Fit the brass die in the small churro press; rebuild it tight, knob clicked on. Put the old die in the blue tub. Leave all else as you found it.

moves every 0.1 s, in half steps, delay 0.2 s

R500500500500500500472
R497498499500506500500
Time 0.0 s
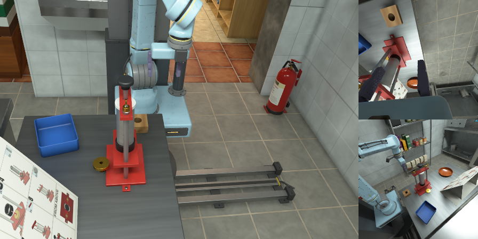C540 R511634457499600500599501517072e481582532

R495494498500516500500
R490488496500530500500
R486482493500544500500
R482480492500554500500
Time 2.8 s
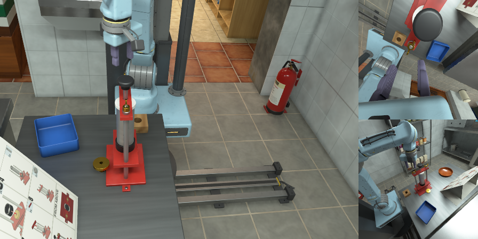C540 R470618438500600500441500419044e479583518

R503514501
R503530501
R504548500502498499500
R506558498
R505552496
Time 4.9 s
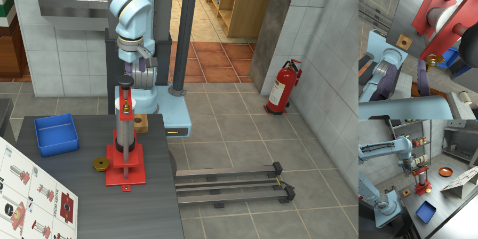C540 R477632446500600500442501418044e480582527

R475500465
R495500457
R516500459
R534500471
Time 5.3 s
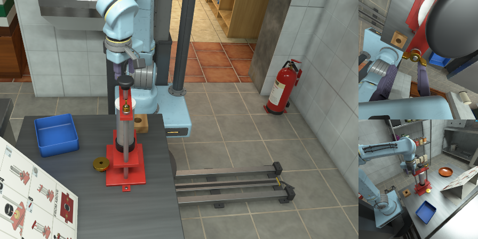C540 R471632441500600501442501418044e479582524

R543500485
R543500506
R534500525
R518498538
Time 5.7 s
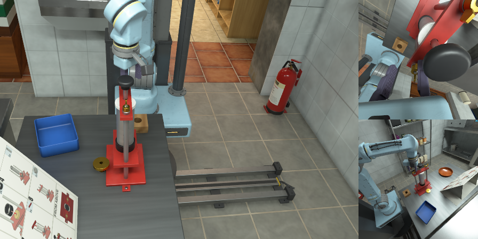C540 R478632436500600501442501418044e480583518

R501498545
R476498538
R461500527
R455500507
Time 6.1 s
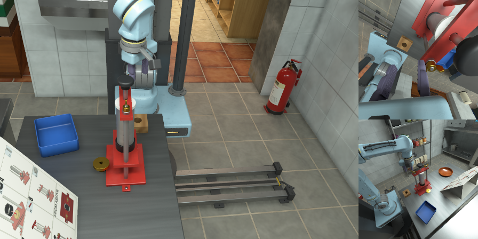C540 R480632444500600500442500418044e480582525

R458500487
R474500467
R490500459
R511500459
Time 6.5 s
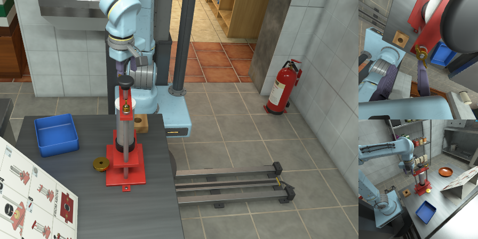C540 R472632444500600501442501418044e479582526

R527500465
R542500481
R547500498
R538500519
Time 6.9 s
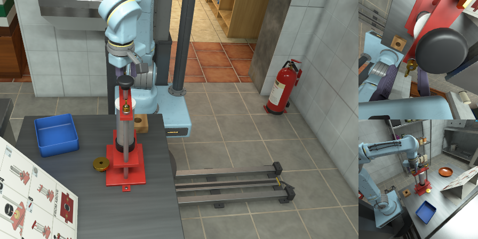C540 R473632437500600501442501419044e480583518

R523500536
R505498543
R485498543
R465500530
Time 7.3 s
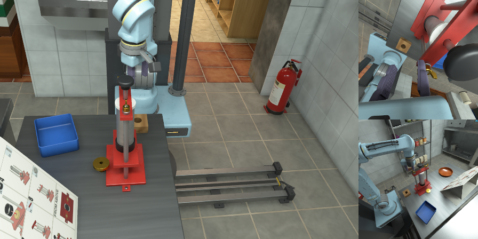C540 R481632441500600500442500418044e480583522

R456500514
R458500491
R465498473
R484500461
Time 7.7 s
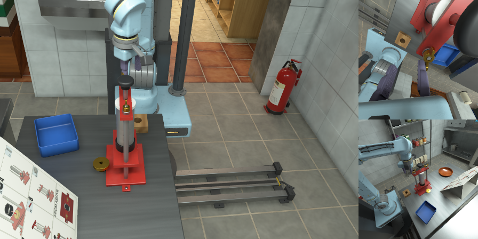C540 R474632446500600500442501418044e479582528

R502500456
R525500462
R540500475
R545500495
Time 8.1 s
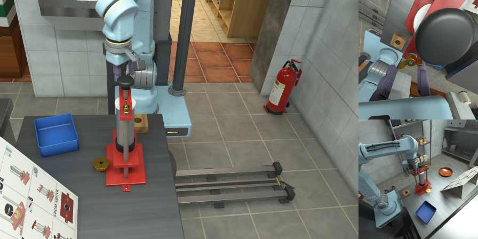C540 R472631438500600501442501418044e479583520

R542500513
R526500533500504500500
R510500541500508500500
R489498541500510500500
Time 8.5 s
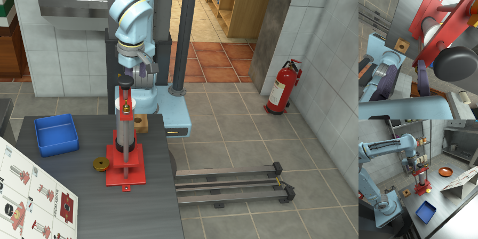C540 R480631438500600501442501419044e480583519

R473498535500510500500
R459500517500510500500
R454500499500510500500
R464500476500510500500
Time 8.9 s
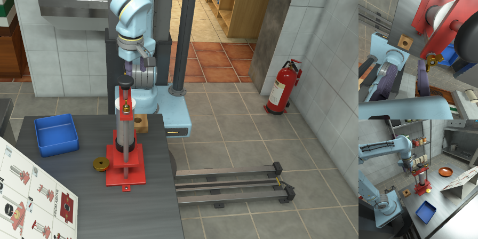C540 R477631446500600501436500423044e480582527

R479500463500510500500
R498500458500510500500
R518500458500510500500
R537500470500510500500
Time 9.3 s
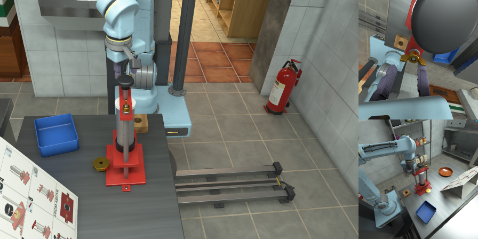C540 R471631441500600501431501428044e479582523

R539500484500510500500
R513500495500510500500
R483500500498510501500
R474502511
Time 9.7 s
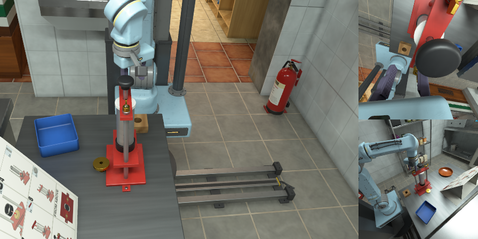C540 R477631436500600501425501433044e480583517

R484502519
R493502514
hold
hold
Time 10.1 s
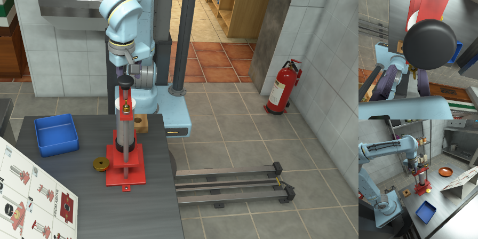C540 R473632438500600500423500436044e480583519

hold
R500500500500500500460
R500500500500500500460
R500500500500500500460
R500500500500500500467
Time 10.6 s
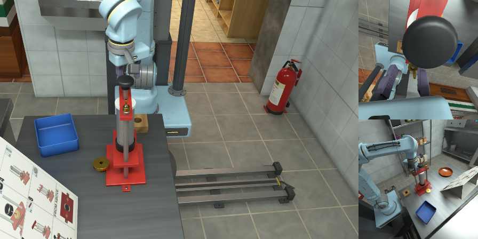C540 R473632438500600500423500436039e480583520

hold
R498500501
hold
hold
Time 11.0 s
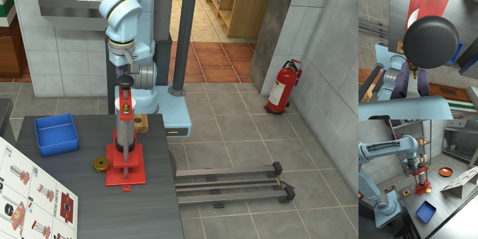C540 R473632438500600500423500436017e480583520

hold
hold
R501498497500458500500
R503496497500418500500
R506496498501402502500
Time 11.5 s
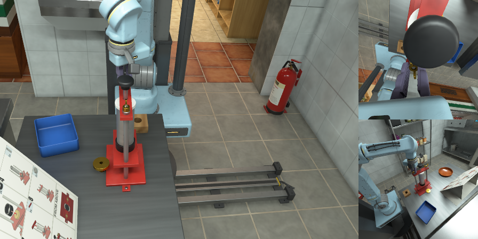C540 R473632439500600500423500436016e480583520

R506496498501404502500
R504498498500434500500
R502498499500474500500
hold
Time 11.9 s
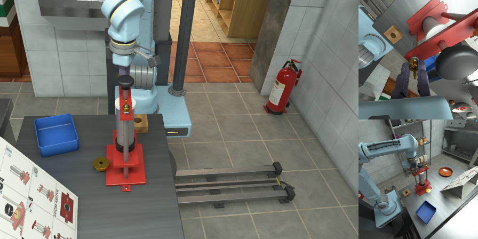C540 R475631438500600501486501401016e480583519

hold
R500488500500500500500
R500474500
R500468500
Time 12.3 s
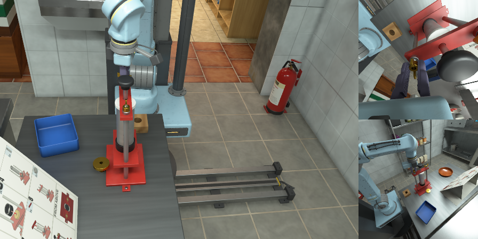C540 R475630438500600501490501400016e480583519

R503472501
R515484505
R534498510
R562506520
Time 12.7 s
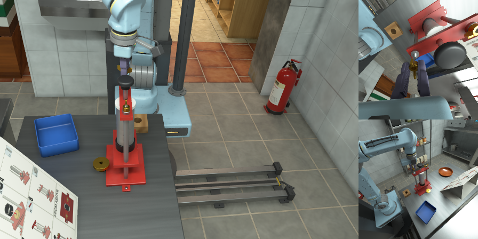C540 R475624438500600501490501400016e480583519

R585514528
R592534530
R584558526
R560586519
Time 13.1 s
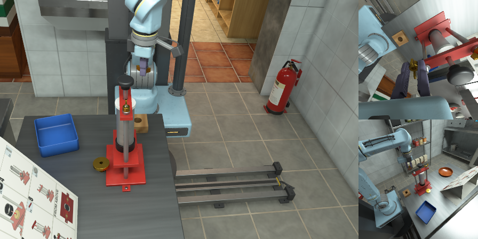C540 R490627443499600500490500400016e481582523

R531606511
R510616503
R502616499
R499616498
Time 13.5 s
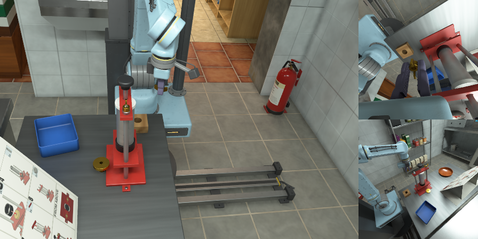C540 R501643446499600501490500400016e482582525

R498616501
R498616501
R500614500
R500610500
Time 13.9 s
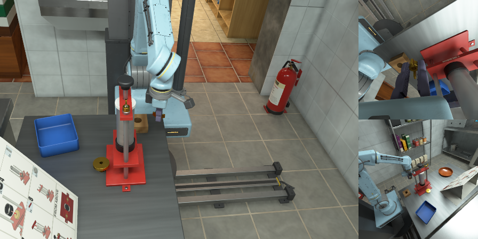C540 R501672446500600501491501400016e483583518

R499598498
R498576501
R498552501
R500534500
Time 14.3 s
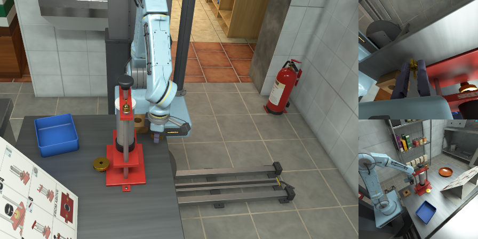C540 R501695446500600501491501400016e486586504

R500524500
R500512500
hold
hold
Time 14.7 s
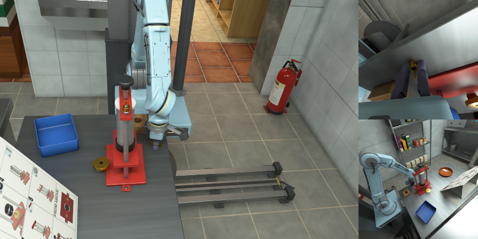C540 R501702446500600500491500400016e488588497

R500502500500500500513
hold
hold
hold
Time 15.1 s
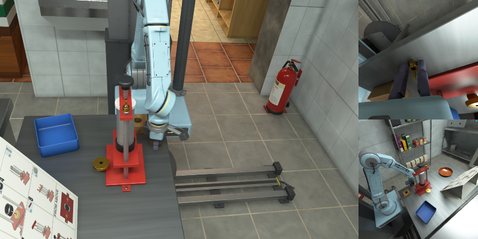C540 R501702446500600500491500400024e488588497

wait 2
R498500496500500500514
R499496492
R500480494
R500458496500502500500
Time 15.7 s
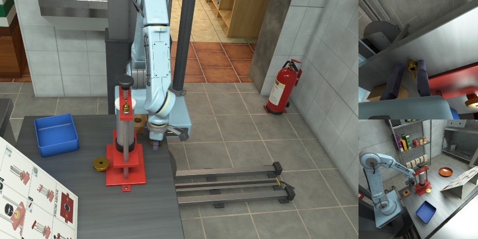C540 R501702446500600500491500400030e488589497

R502432488500514500500
R503410475500526500500
R505394464500538500500
R505386453500548500500
